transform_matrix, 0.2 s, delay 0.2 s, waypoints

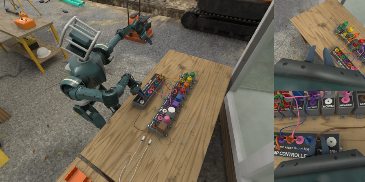R 465 18 82, 64 0 -76, -1 -100 0, 14. L 407 451 306, 57 24 -79, 40 -92 1, 27. Base. Camera 686 -720 988, -24 63 -74, 95 31 -4
right matrix: 0.765 -0.006 0.645 0.465 -0.006 -1.000 -0.003 0.018 0.645 -0.001 -0.765 0.082; gripper: 0.014
left matrix: 0.719 0.401 0.567 0.407 0.319 -0.916 0.243 0.451 0.617 0.006 -0.787 0.306; gripper: 0.027
base: 0.000 0.000 0.000

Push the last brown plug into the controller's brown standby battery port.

right matrix: 0.765 -0.006 0.644 0.464 -0.005 -1.000 -0.004 0.019 0.644 -0.001 -0.765 0.078; gripper: 0.000
left matrix: 0.719 0.401 0.567 0.407 0.319 -0.916 0.243 0.451 0.617 0.006 -0.787 0.305
